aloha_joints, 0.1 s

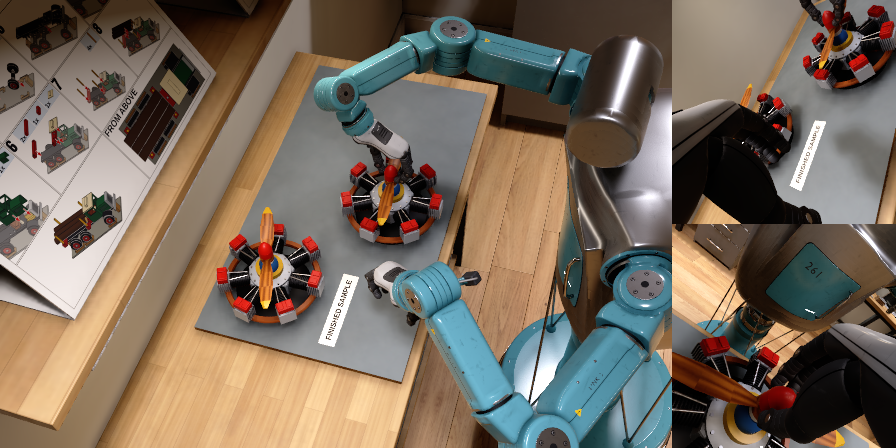R joints 109 25 -88 66 129 -109 -105, 505 -147 161, 0 0 -100, -91 42 0, 23, tips 16 29 125, 21 67 126, 4 67 126. L joints 89 54 -48 112 91 -85 4, 496 201 215, 0 1 -100, -62 78 1, 63, tips 15 -8 124, 21 -86 125, 4 -86 126. Torso joints 213. Base. Camera 491 908 1427, 8 -59 -81, -100 -3 -7
[1.549, 0.945, -0.839, 1.962, 1.595, -1.483, 0.075, 0.65, 0.015, -0.008, 0.124, 0.021, -0.086, 0.125, 0.004, -0.086, 0.126, 1.895, 0.432, -1.533, 1.157, 2.251, -1.903, -1.832, 0.24, 0.016, 0.029, 0.125, 0.021, 0.067, 0.126, 0.004, 0.067, 0.126, 0.213, 0.000, 0.000, 0.000]

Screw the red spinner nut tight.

[1.550, 0.944, -0.840, 1.961, 1.594, -1.483, 0.076, 0.66, 0.015, -0.007, 0.124, 0.021, -0.085, 0.125, 0.004, -0.086, 0.126, 1.883, 0.524, -1.513, 1.250, 2.267, -1.757, -1.607, 0.05, 0.016, 0.039, 0.121, 0.021, 0.056, 0.123, 0.004, 0.059, 0.124, 0.213, 0.000, 0.000, 0.000]
